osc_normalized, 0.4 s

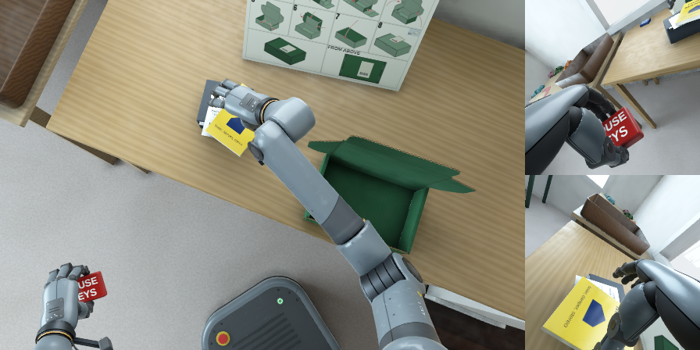R 623 -277 883, 13 6 -99, 92 36 14, 96, tips 17 -20 117, 30 113 120, 6 115 120, -19 115 117. L 465 199 913, 8 -3 -100, -96 26 -8, 50, tips 17 -12 124, 26 -78 125, 6 -79 125, -15 -79 121. Base. Camera 336 -167 1888, 14 -8 -99, -54 -84 0

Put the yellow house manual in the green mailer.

[-0.017, -0.008, -0.060, 0.000, 0.000, 0.000, -1.00, 0.000, 0.000, 0.000, 0.000, 0.000, 0.000, 0.000, 0.000, 0.000, 0.000, 0.000, 0.000, 0.000, 0.000, 0.000, 0.000, 0.000, 0.000, 0.28, 0.000, 0.000, 0.000, 0.000, 0.000, 0.000, 0.000, 0.000, 0.000, 0.000, 0.000, 0.000, 0.000, 0.000, 0.000]
